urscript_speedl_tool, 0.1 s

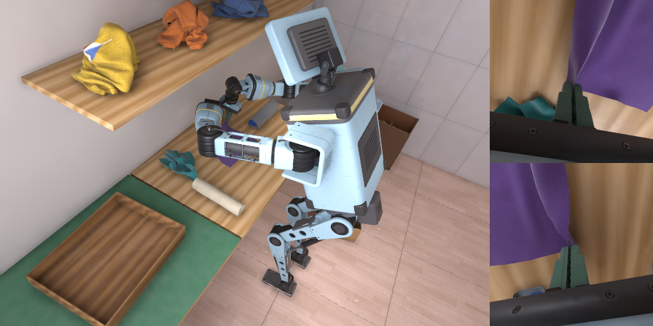R 19 1078 1431, -7 100 4, -88 -8 46, 2. L -75 1086 1251, -8 100 3, 88 8 -47, 2. Base. Camera 1149, 7 69 72, 99 -10 0

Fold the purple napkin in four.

speedl(in_tool([0.002, -0.077, -0.070, 0.07, -0.04, 0.00]), a=5) # right
rq_move(246) # right
speedl(in_tool([0.002, 0.070, -0.057, -0.13, 0.00, 0.00]), a=5) # left
rq_move(243) # left
set_base([0.000, 0.000, 0.00])
